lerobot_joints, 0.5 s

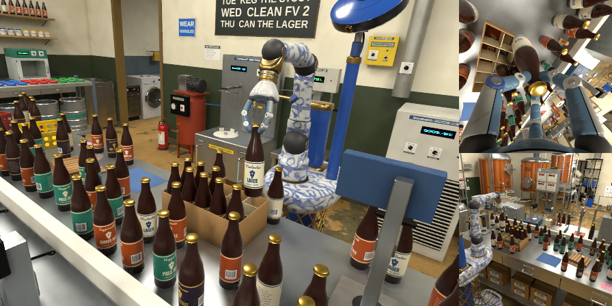R joints -6 -4 -3 93 5 67 2, 494 46 399, 40 11 -91, 92 -2 40, 21, tips 0 -17 145, 14 8 146, -20 11 146. Torso joints 585. Base. Camera 1250 480 632, -77 -54 -34, -59 80 5
{"j1.pos": -6.1, "j2.pos": -4.3, "j3.pos": -2.5, "j4.pos": 93.1, "j5.pos": 4.8, "j6.pos": 67.1, "j7.pos": 2.5, "grip.pos": 15, "thumb_x.pos": 0.0, "thumb_y.pos": -17.0, "thumb_z.pos": 145.3, "index_x.pos": 13.9, "index_y.pos": 7.7, "index_z.pos": 145.8, "middle_x.pos": -19.8, "middle_y.pos": 11.4, "middle_z.pos": 146.3, "t1.pos": 585.2, "forward.pos": 0.0, "left.pos": 0.0, "turn_left.pos": 0.0}

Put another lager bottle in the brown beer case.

{"j1.pos": -0.6, "j2.pos": -7.2, "j3.pos": -11.7, "j4.pos": 103.6, "j5.pos": 10.8, "j6.pos": 61.5, "j7.pos": -14.7, "grip.pos": 12, "thumb_x.pos": 0.0, "thumb_y.pos": 9.3, "thumb_z.pos": 128.7, "index_x.pos": -18.9, "index_y.pos": -10.3, "index_z.pos": 118.8, "middle_x.pos": 16.9, "middle_y.pos": -9.0, "middle_z.pos": 118.4, "t1.pos": 585.4, "forward.pos": 0.0, "left.pos": 0.1, "turn_left.pos": 0.0}
